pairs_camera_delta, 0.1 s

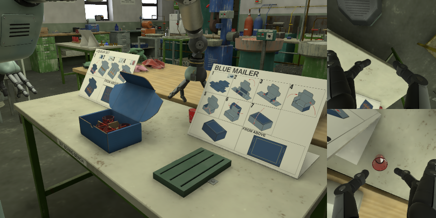R 131 -42 1114, -3 94 34, -98 -9 16, 60, tips 0 -40 145, 23 102 130, 0 38 147, -23 101 131. L -633 -65 1080, 1 94 34, -95 -9 29, 51, tips 0 36 144, 23 -101 131, 0 -33 146, -23 -99 132. Base. Camera 1220, -1 -94 -33

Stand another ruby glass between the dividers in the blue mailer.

R: position x=+0 y=+3 z=+1 grip=+1 index index_x=+0 index_y=+1 index_z=+0 middle middle_x=+0 middle_y=+0 middle_z=+0 ring ring_x=+0 ring_y=+2 ring_z=-2 | L: position x=+0 y=+0 z=+0 grip=+1 thumb thumb_x=+0 thumb_y=+0 thumb_z=+0 index index_x=+0 index_y=-2 index_z=-2 middle middle_x=+0 middle_y=-1 middle_z=+0 ring ring_x=+0 ring_y=-3 ring_z=-3 | base forward=+0 left=+0 turn_left=+0.0
